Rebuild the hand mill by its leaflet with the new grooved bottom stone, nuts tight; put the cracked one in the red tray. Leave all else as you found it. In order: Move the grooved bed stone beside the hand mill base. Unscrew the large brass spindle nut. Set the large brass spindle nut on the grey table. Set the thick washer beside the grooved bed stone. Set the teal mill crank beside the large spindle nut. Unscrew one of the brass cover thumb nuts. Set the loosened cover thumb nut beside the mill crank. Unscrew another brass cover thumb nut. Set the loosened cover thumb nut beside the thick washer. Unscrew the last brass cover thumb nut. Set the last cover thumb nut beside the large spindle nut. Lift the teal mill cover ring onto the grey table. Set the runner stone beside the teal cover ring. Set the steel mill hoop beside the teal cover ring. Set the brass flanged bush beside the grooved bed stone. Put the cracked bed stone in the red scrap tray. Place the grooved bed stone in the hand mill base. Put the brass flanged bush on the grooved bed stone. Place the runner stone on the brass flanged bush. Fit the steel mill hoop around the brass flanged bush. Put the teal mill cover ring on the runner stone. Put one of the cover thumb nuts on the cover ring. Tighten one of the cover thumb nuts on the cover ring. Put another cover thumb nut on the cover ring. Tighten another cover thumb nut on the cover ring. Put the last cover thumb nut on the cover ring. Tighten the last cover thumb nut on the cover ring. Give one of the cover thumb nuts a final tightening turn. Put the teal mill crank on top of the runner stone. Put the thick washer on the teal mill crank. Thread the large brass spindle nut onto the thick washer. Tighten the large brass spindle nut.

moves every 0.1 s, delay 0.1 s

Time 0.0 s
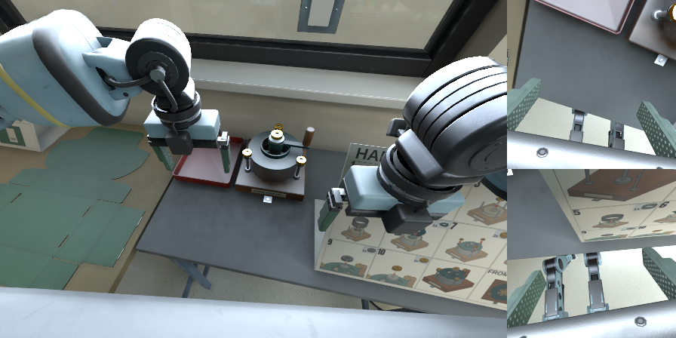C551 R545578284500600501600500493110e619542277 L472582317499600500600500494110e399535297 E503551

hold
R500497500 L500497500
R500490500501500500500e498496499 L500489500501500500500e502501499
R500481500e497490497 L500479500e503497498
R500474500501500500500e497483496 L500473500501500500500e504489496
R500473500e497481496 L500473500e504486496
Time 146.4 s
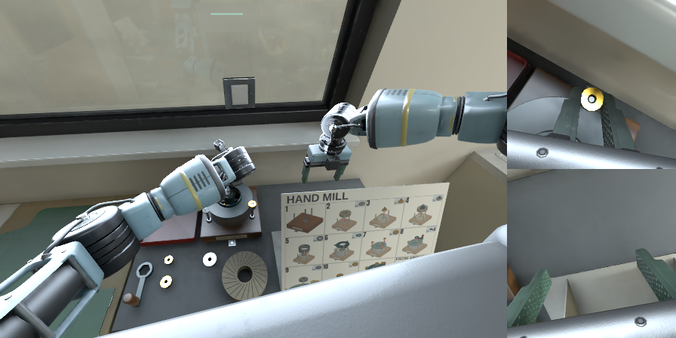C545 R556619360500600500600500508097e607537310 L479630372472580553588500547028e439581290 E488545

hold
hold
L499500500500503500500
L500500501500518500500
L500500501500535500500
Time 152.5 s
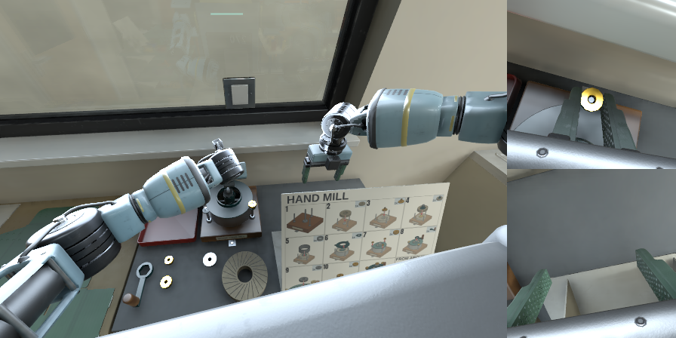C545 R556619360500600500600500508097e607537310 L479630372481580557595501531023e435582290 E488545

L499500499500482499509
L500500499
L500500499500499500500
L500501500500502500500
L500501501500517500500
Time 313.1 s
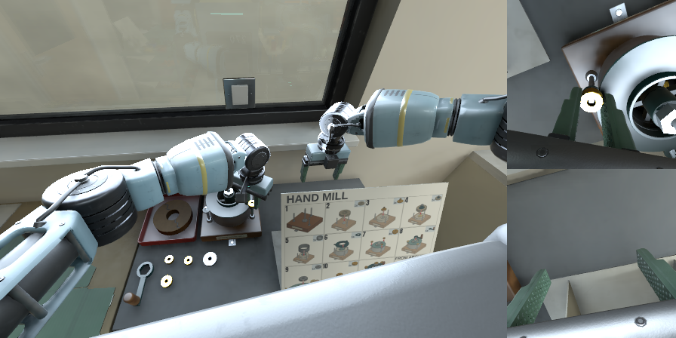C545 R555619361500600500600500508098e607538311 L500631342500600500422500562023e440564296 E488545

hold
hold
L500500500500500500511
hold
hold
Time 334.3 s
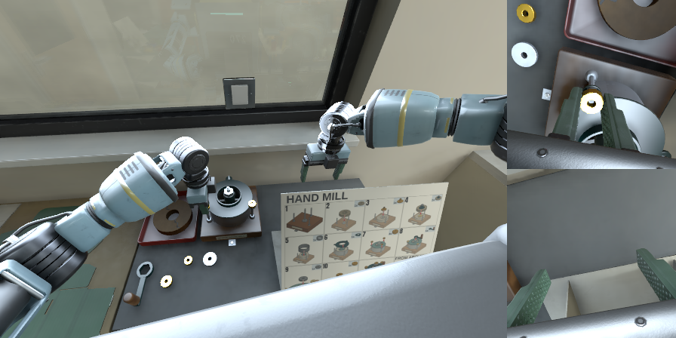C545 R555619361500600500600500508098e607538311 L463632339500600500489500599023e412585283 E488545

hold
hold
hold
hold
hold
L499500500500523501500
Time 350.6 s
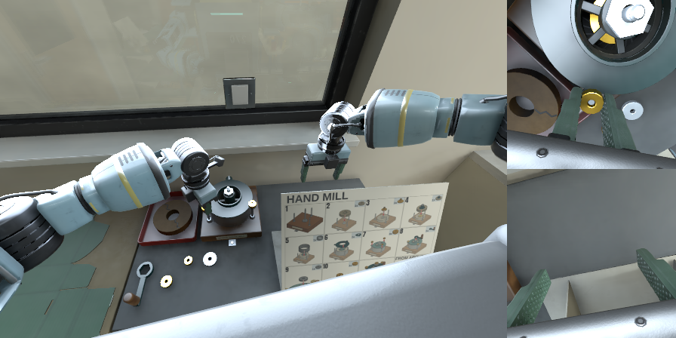C545 R555619361500600500600500508098e607538311 L464632339500600500545500411023e407571287 E488545

L501500501500557500500e500490502
L501500501501558500500
L501500501501557500500
L501500501501557500500
L501500501501557500500
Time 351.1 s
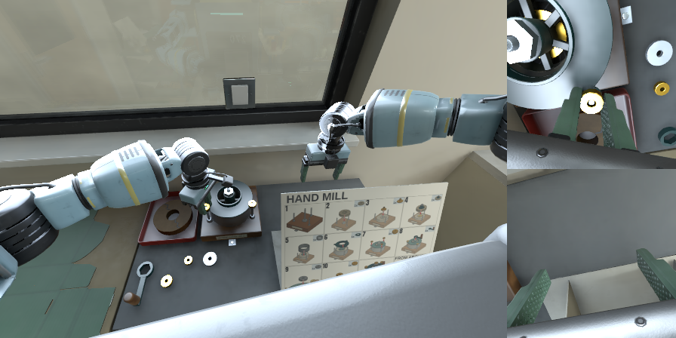C545 R555619361500600500600500508098e607538311 L464633339500600500445500417023e407567288 E488545

L501500500501557500500e499492502
L501500500501557500500
L501500500501558500500
L501500500500558500500
L500500500500557500500
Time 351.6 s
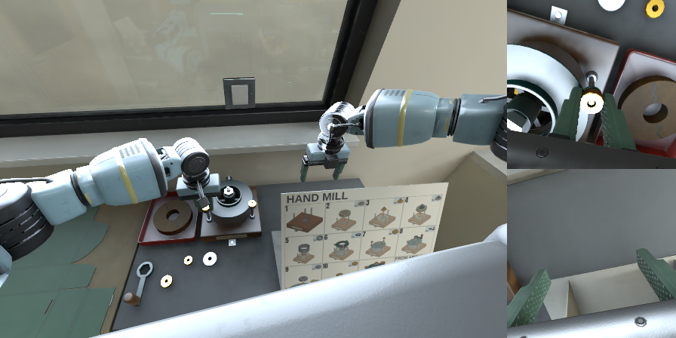C545 R555619361500600500600500508098e607538311 L464633339500600500400500508023e407564289 E488545

L500500500500553500500e500493502
L500500500500533500500
hold
hold
hold
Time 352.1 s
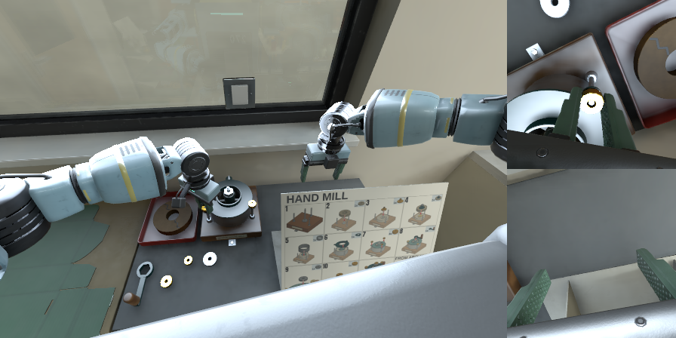C545 R555619361500600500600500508098e607538311 L464633339500600500417500555023e407562289 E488545

L500500500500500500511
hold
hold
L500500500
L500500500500487500500
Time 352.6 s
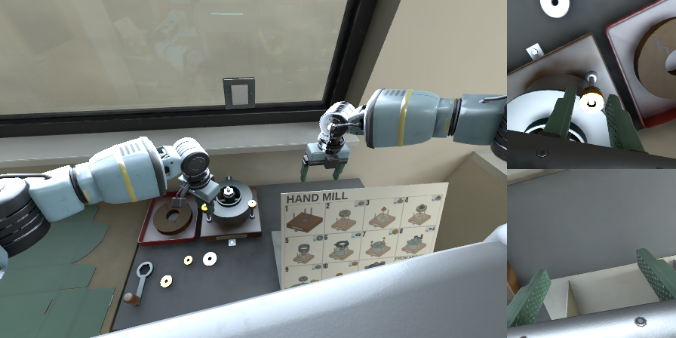C545 R555619361500600500600500508098e607538311 L464633339500600500417500555034e407563289 E488545

L500500500500464500500
L500500500500448500500
L500500500500442500500
L500500500500442500500e500503499
L500500500500441500500
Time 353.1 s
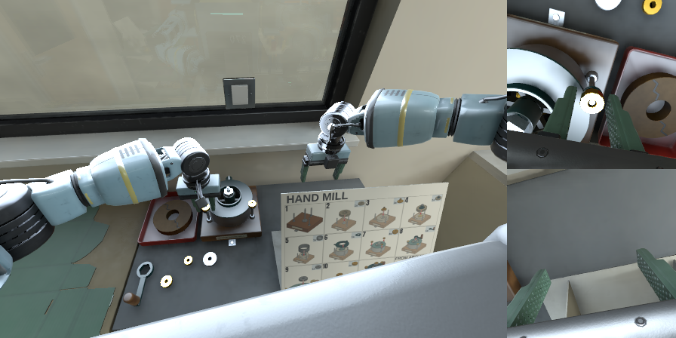C545 R555619361500600500600500508098e607538311 L464633339500600500404500471034e407565289 E488545

L500500501500440500500
L500501500500441500500
L500500500500441500500e500505499
L500500500500441500500
L500500500500442500500
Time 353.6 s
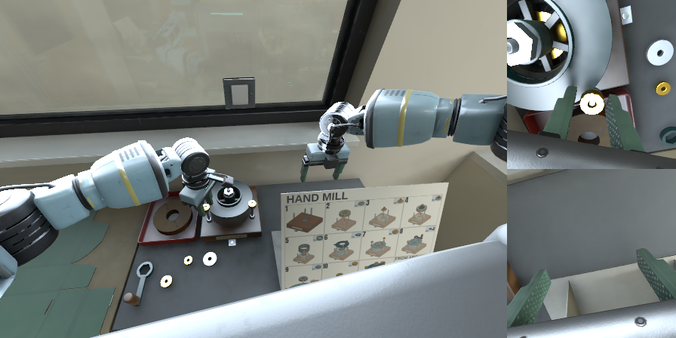C545 R555619361500600500600500508098e607538311 L464632339500600500483500401034e407568288 E488545

L500500500500442500500
L500500500500441500500e501505498
L500500500500441500500
L500500499500441500500
L500501499500442499500
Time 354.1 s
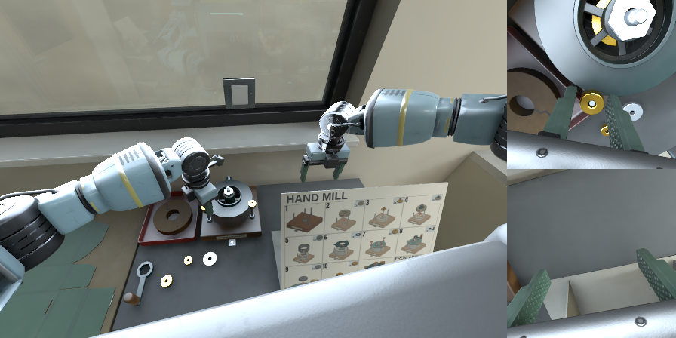C545 R555619361500600500600500508098e607538311 L463633339500600500580500440034e408573287 E488545

L500500500500442499500e501508498
L500500500500442500500
L500500500500454500500
L501500500500477500500
L500500500
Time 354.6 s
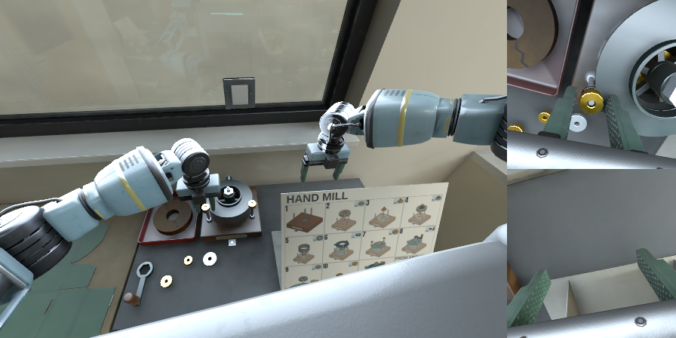C545 R555619361500600500600500508098e607538311 L464632339500600500598500520034e409576286 E488545

hold
hold
hold
L500500500500500500480
hold
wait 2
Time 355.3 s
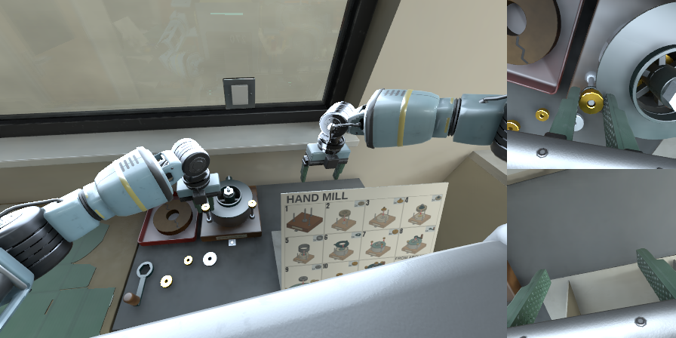C545 R555619361500600500600500508098e607538311 L464633339500600500598500520023e409576286 E488545

L500500500500504500500
L500500500500521500500
L500500500500540500500
L500500500500549500500e497490503
L500500500500551500500
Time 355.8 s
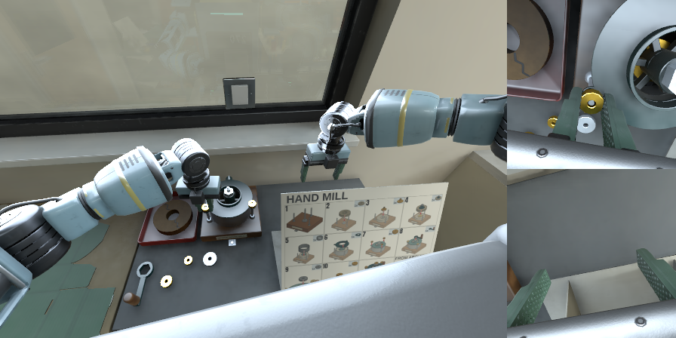C545 R555619361500600500600500508098e607538311 L464633339500600500598500481023e408574286 E488545

L500500500500551500500
L500500501500551500500
L500500501500551500500
L500500501500550500500e499491502
L500500501500551500500
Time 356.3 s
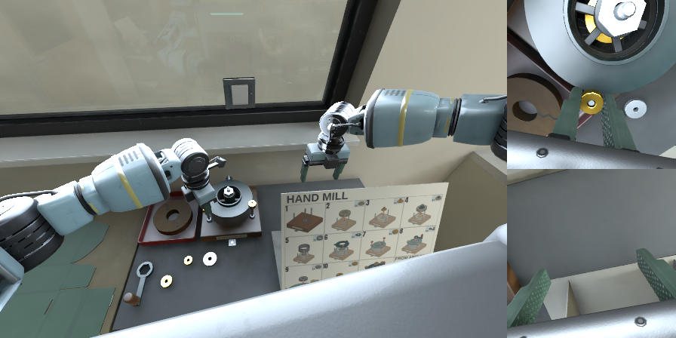C545 R555619361500600500600500508098e607538311 L464633339500600500542500409023e407570287 E488545

L500500501500551500500
L500500501500551500500
L500500501500549500500
L500500501500540500500e499493502
L500500501500530500500
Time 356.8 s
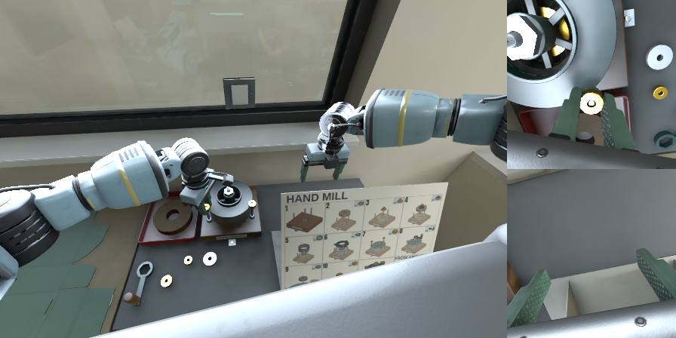C545 R555619361500600500600500508098e607538311 L464633339500600500454500411023e407567288 E488545

L500500501500525500500
L500500501500523500500
L500500501500523500500
L500500501500522500500
L500500501500514500500
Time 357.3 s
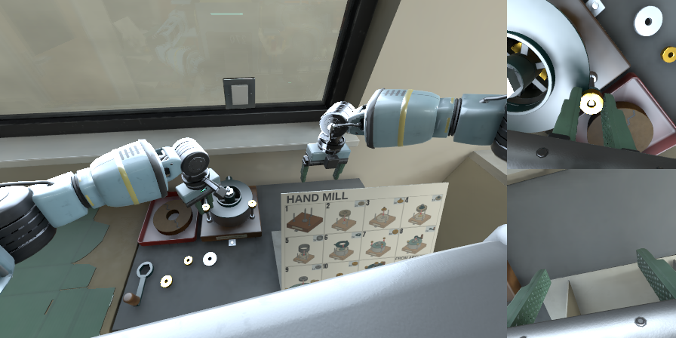C545 R555619361500600500600500508098e607538311 L464633339500600499419500441023e407566289 E488545

hold
hold
L500500501500511500500
L500500501500521500500
L500500501501525500500
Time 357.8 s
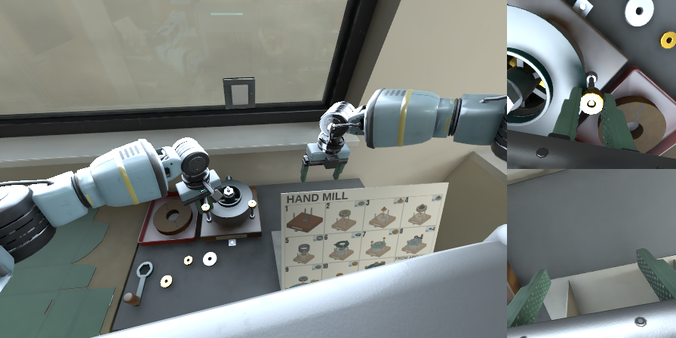C545 R555619361500600500600500508098e607538311 L464633339500600499410500456023e407566289 E488545

L500500501501524500500
L500500501500516500500
hold
hold
L500500501500502500515
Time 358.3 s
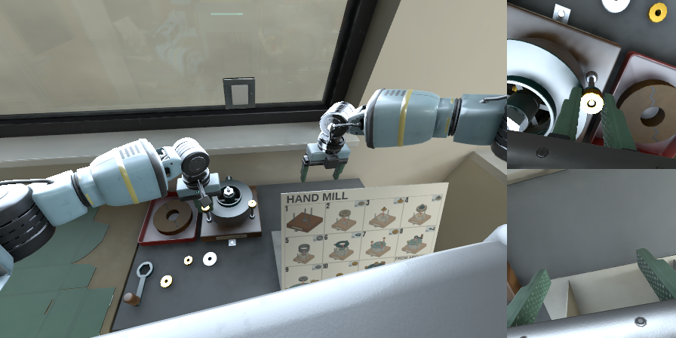C545 R555619361500600500600500508098e607538311 L464633339500600499402500481023e407565289 E488545

hold
hold
hold
hold
hold
L500489499500499500500e497491501
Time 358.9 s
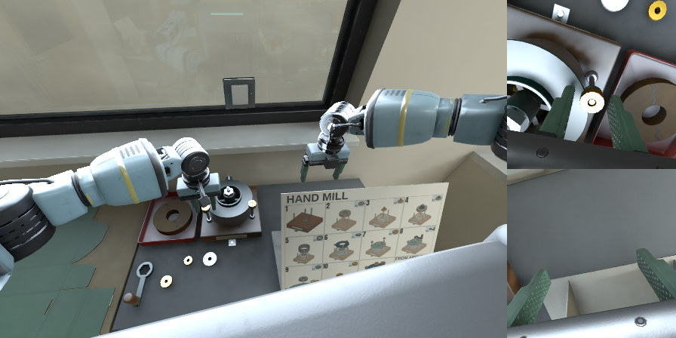C545 R555619361500600500600500508098e607538311 L464633339500600499402500483038e408565289 E488545

L499479498500495500500
L498480494497482499500
L498489488494468497500
L498495485493460496500
L497498484493456495500e484505490
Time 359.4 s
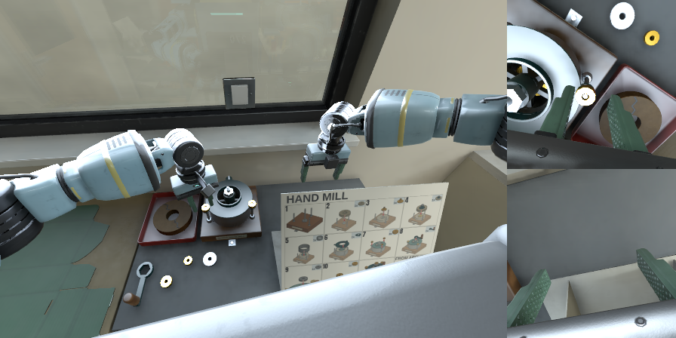C545 R555619361500600500600500508098e607538311 L463625335505600494417501444038e403563287 E488545

L497502484494454494500
L498504484495453493500
L498505485496453492500
L498505487497454492500
L498506488499454492500e475511476
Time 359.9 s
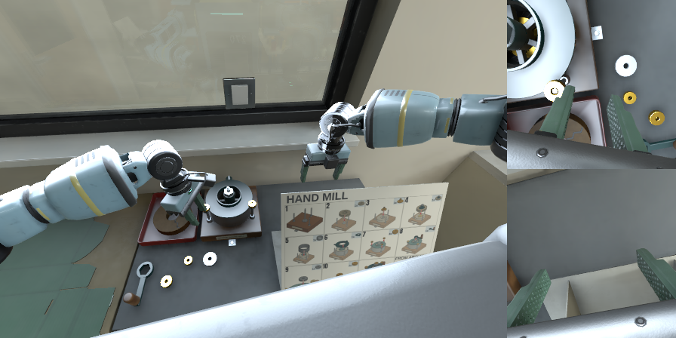C545 R555619361500600500600500508098e607538311 L462627327523597498489501401038e391569278 E488545

L497507488500454492500e476510475
L496508488502454491500
L496509489503454492500
L495509490504454493500
L494509490505455494500
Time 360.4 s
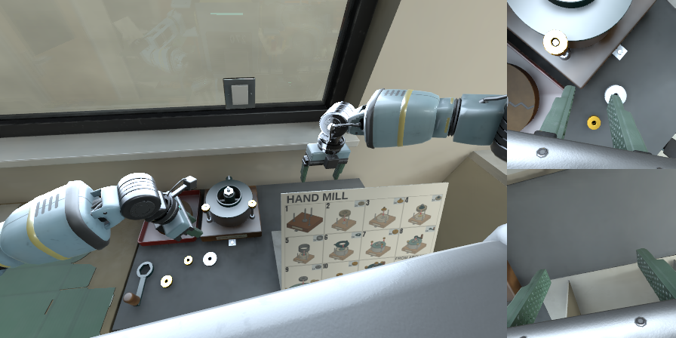C545 R555619361500600500600500508098e607538311 L459631321527593526568501426038e381577264 E488545

L493510489506455495500
L492511489507454496500
L491512489509454497500
L490515487509453499500
L490517486508453501500e528536496
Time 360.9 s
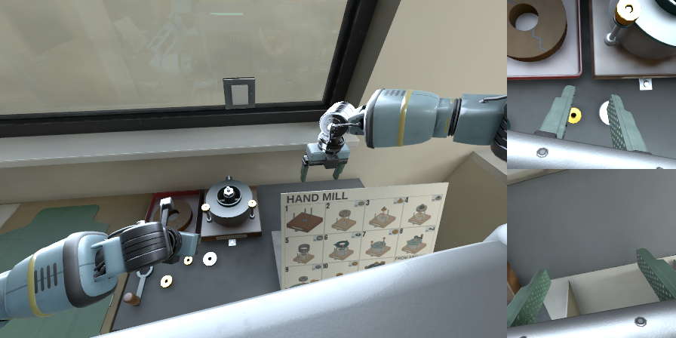C545 R555619361500600500600500508098e607538311 L455637314499586551600500502038e385593256 E488545

L490519486508454502500e533534498
L491522488507463503500e531529496
L494524490504473503500e524523495
L496516494502486502500
hold
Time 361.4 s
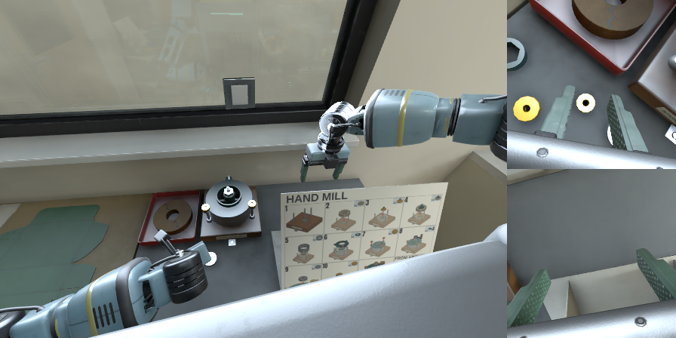C545 R555619361500600500600500509098e607539311 L451648309466580550582500557038e398606254 E488545

L500500500500499500500
hold
L500501500
L499507501
L499513501
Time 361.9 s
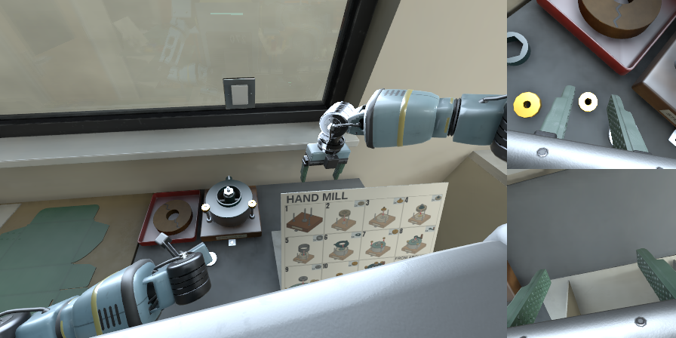C545 R555619361500600500600500508098e607538311 L451649309466580549582500557038e398607254 E488545

L500516501
L500515501
L500513500
L500509500
L500505500
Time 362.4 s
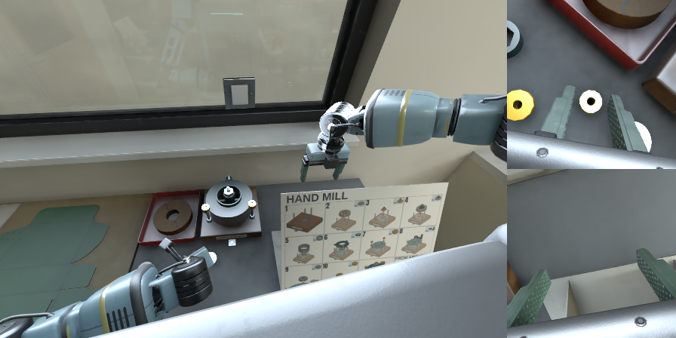C545 R555619361500600500600500508098e607538311 L451656309466580549582500557038e399608252 E488545

hold
hold
hold
L500500500500500500475
hold
hold
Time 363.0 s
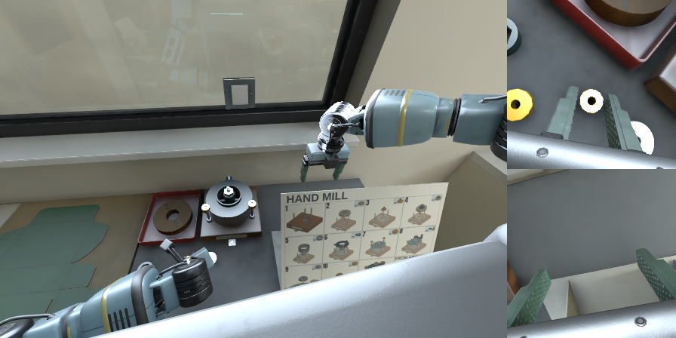C545 R555619361500600500600500508098e607538311 L451656309466580549582500557023e399608252 E488545

hold
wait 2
L501489500
L501476502e498493509
L504462510e500489518
L507453518500501500500e506487525
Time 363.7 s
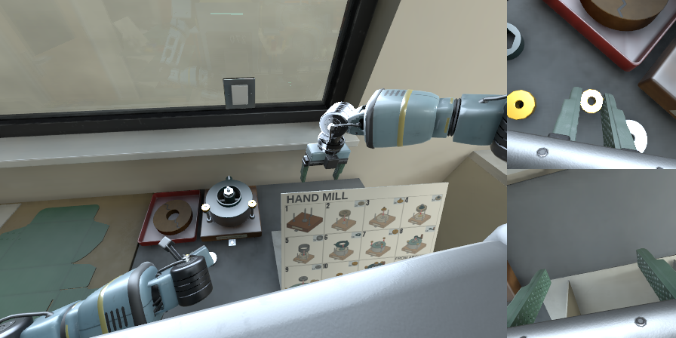C545 R555619361500600500600500508098e607538311 L451650310466580549582500557023e399606255 E488545

L513452528
L516457537
L519464544500501500500
L521471549500502500500
L523478552500502500500e529479533
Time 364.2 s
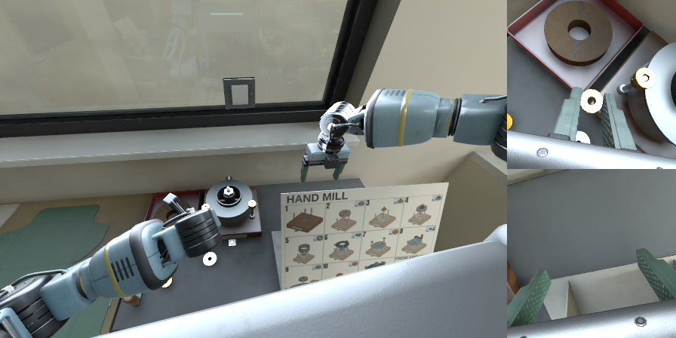C545 R555619361500600500600500508098e607538311 L459627328467580550583500556023e411598272 E488545

L523483553500502500500e530477531
L524488554501502500500e533478527
L524494554501502500500
L523499553501503500500
L523504552
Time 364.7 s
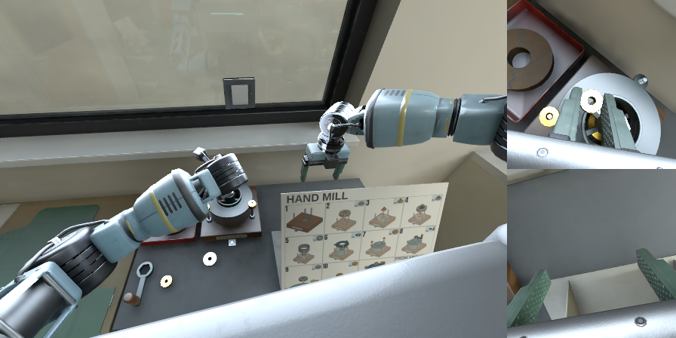C545 R555619361500600500600500508098e607538311 L472621357468580550585501553023e430587286 E488545

L518511540501502499500
L512515527
L505512514
hold
hold
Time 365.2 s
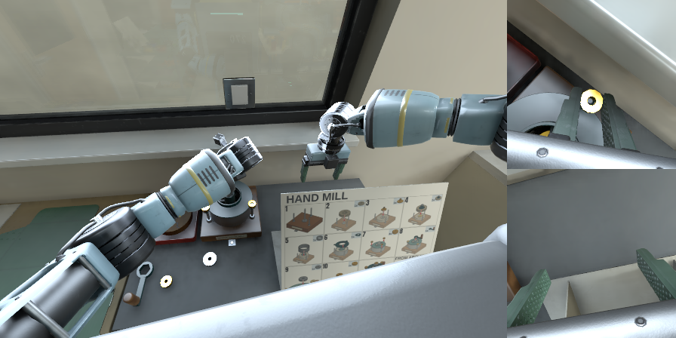C545 R555619361500600500600500508098e607538311 L479625373469580551586500552023e442582289 E488545

hold
hold
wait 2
L499501500
hold
hold
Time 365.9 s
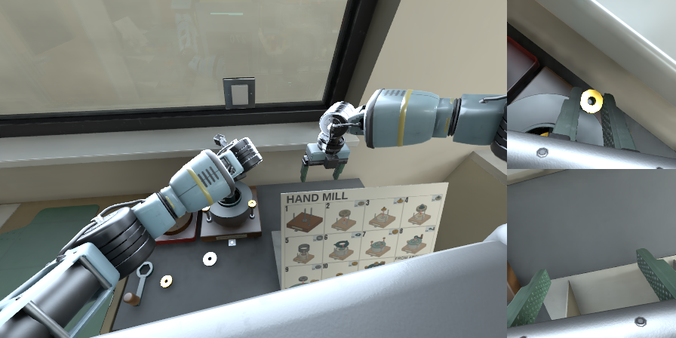C545 R555619361500600500600500508098e607538311 L478626373470580552586499551023e442583289 E488545

hold
L500501500
L501503500
L501504500
L501504500
L501505500
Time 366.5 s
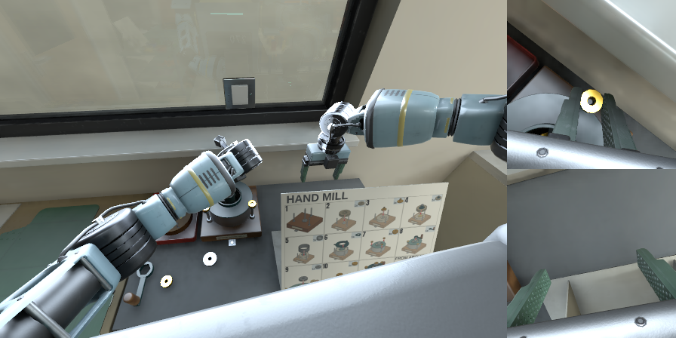C545 R555619361500600500600500508098e607538311 L478627373469580552586500551023e442583289 E488545

L500505500
L500505500
L499506500
L500500500
hold
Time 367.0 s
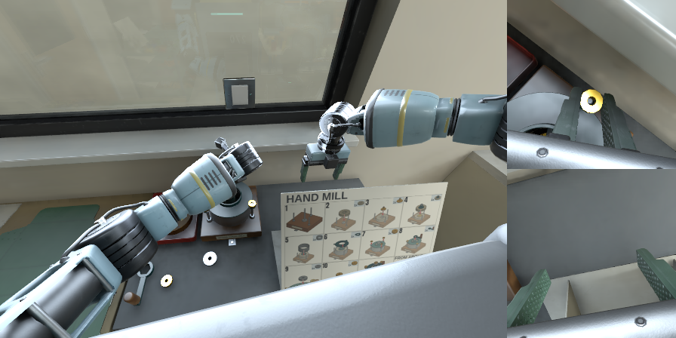C545 R555619361500600500600500508098e607539311 L479628373469579552586499551023e443584289 E488545

hold
hold
hold
hold
L499501500
L499502501
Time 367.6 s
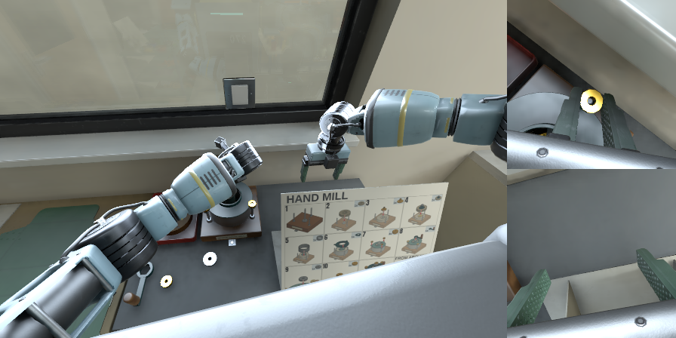C545 R555619361500600500600500508098e607538311 L479628373470580552586499551023e443584289 E488545

hold
L501500499
L501499499500500501500
L501500498
L500500498
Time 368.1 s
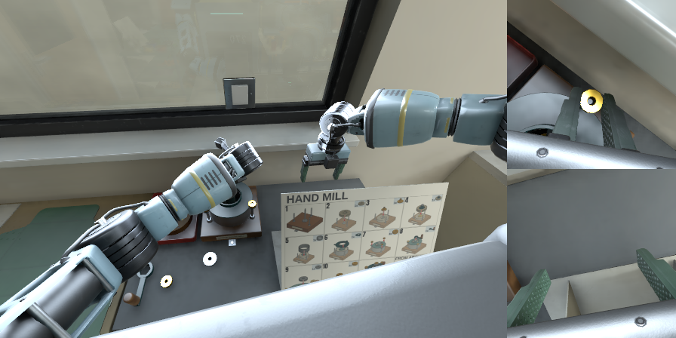C545 R555619361500600500600500508098e607538311 L479629373469580552586500551023e443584289 E488545

L499500499
L498500500
L498500501
L498500502
L499500502
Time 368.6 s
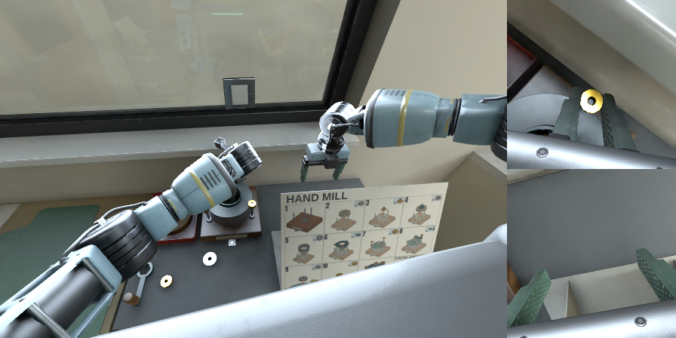C545 R555619361500600500600500508098e607538311 L478629373469580552586500551023e443584289 E488545

hold
L500499501500500500500
L501499501
L501500500
hold
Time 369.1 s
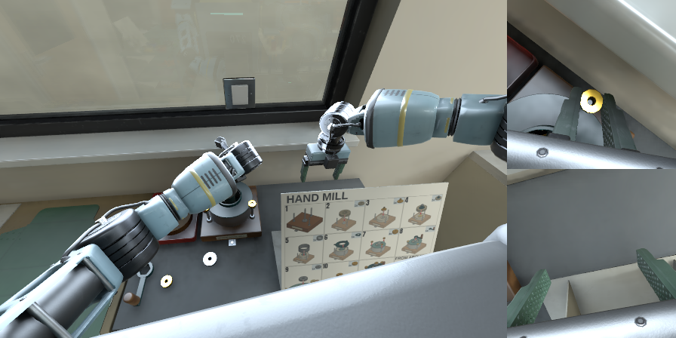C545 R555619361500600500600500508098e607538311 L478629373469580551586500551023e443583289 E488545

L500500499
hold
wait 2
L500501500
L500503500
L500505500
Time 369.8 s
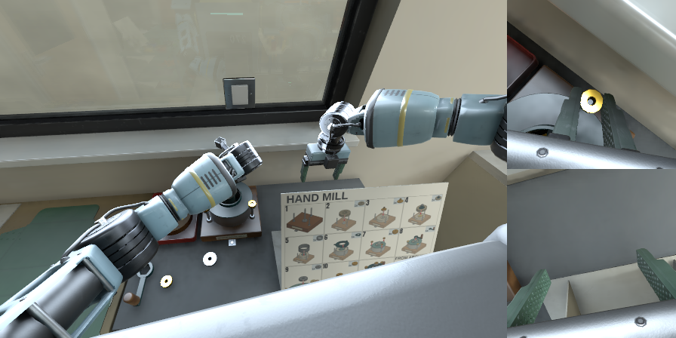C545 R555619361500600500600500508098e607538311 L478629373469580551586500551023e443584289 E488545

L500506500
L500504500
L500503500
hold
L500500500
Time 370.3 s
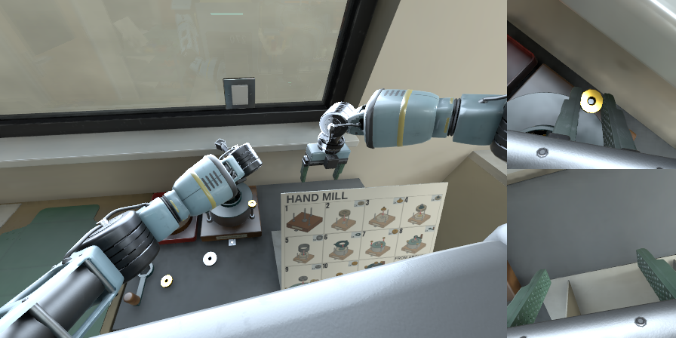C545 R555619361500600500600500508098e607538311 L478630373469580551586500551023e444584289 E488545

hold
hold
hold
hold
hold
L500500501500518500500
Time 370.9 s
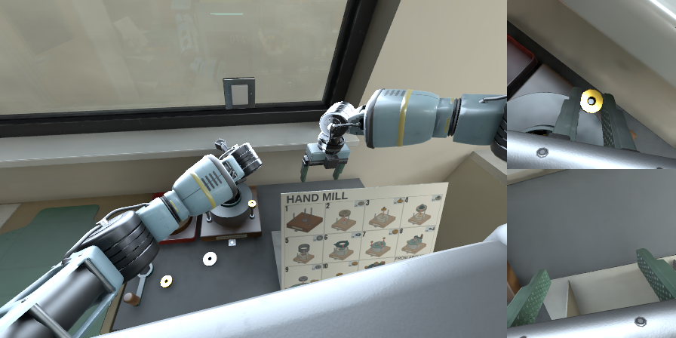C545 R555619361500600500600500508098e607538311 L478630373469580551586500551023e444584288 E488545

L501500501500537500500
L501500502500547500500
L501500501500548500500e451497493
L501500501500541500500
L501500501500530500510
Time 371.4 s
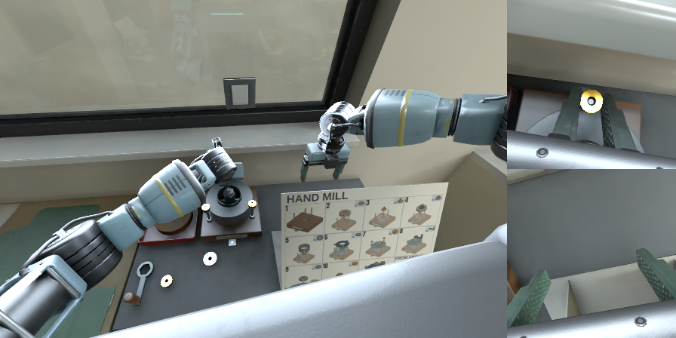C545 R555619361500600500600500508098e607538311 L479630373510580559599500484023e420586285 E488545

L500500501501516500509
hold
L500500500500501500500
L500500500500497500500
L500500500500482500500
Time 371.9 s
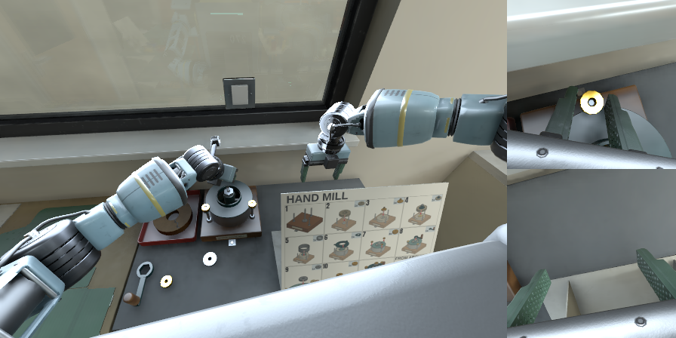C545 R555619361500600500600500508098e607538311 L479630373521580556593500464032e418585285 E488545

L499501499499465500500
L500500499500455500500
L500500499500451500500e550498509
L500499498500458501500
L499499498501469501484
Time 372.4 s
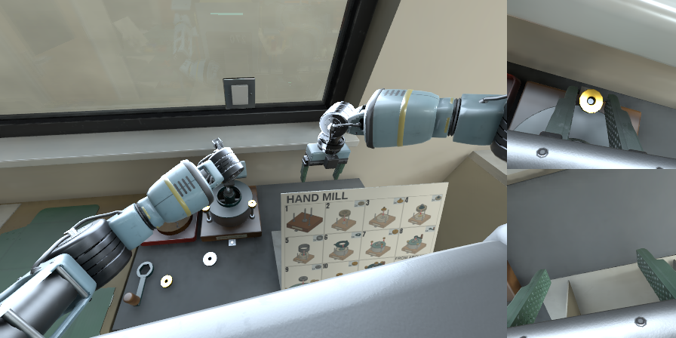C545 R555619361500600500600500508098e607538311 L479630373482580557595500531032e438586288 E488545

L499500498500483501500
L500500499500494500500
hold
L500500500500503500500
L500500501500518500500
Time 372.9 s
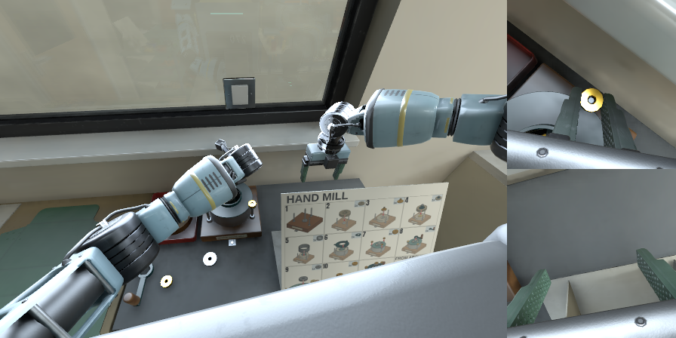C545 R555619361500600500600500508098e607538311 L479630373469580552586500551023e443585288 E488545

L501500501500535500490
L501500501500545500500e448503493
L501500501500548500500
L501500501500541500500
L500500501500530500510
